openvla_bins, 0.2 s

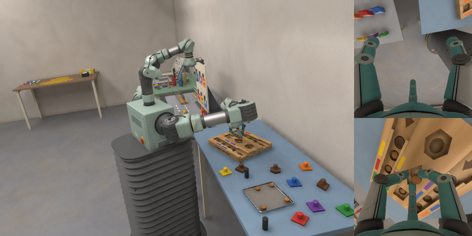R 398 109 1619, 40 77 49, -77 58 -28, 23, tips 0 -18 145, 18 9 146, -18 9 146. L 104 -294 1881, 11 92 37, 49 27 -83, 142, tips 0 82 147, 71 -41 147, -71 -41 147. Base. Camera 1648, -11 -92 -37

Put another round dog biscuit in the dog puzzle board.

129 130 140 128 130 129 16 128 128 128 128 128 128 128 128 128 128 128 128 128 128 128 255 128 128 128 128 128 128 128 128 128 128 128 128
